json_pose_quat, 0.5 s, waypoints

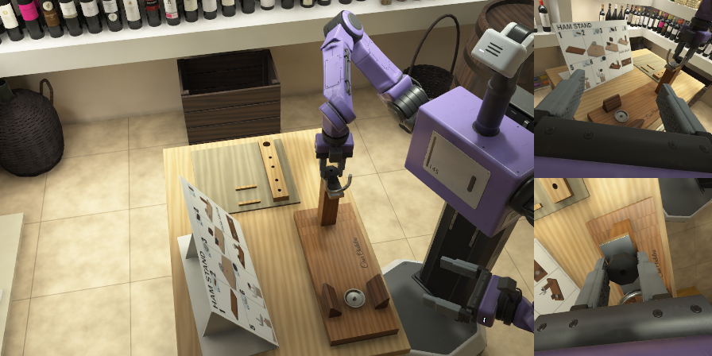R 400 -195 238, 0 -1 -100, -84 54 0, 38. L 488 250 342, 39 -90 -19, -92 -40 1, 94. Camera 1109 550 1311, -38 -56 -73, -82 57 -1
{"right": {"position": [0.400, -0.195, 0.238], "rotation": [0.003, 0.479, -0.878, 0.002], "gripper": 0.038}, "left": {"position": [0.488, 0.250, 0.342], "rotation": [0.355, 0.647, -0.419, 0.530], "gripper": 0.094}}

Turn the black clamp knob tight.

{"right": {"position": [0.400, -0.194, 0.237], "rotation": [0.002, 0.750, -0.661, -0.003], "gripper": 0.048}, "left": {"rotation": [0.354, 0.647, -0.418, 0.530]}}
